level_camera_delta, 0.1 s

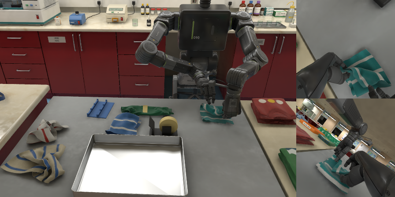R 320 666 1101, 13 78 -61, 17 -63 -76, 16, tips 15 25 124, 15 68 125, 6 44 73, -10 40 65, -22 39 59. L 366 688 1017, 3 79 62, 3 -62 79, 0, tips 16 -39 124, 17 -53 124, 7 -45 62, -10 -43 56, -22 -42 51. Base. Camera 1520, 0 51 86, 100 0 0

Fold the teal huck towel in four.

R504508492498500499501t500499501i500501501m500500500r500500501l500500501 L500500500500500500500t501489496i501509496r500500500l500500500 B500500500
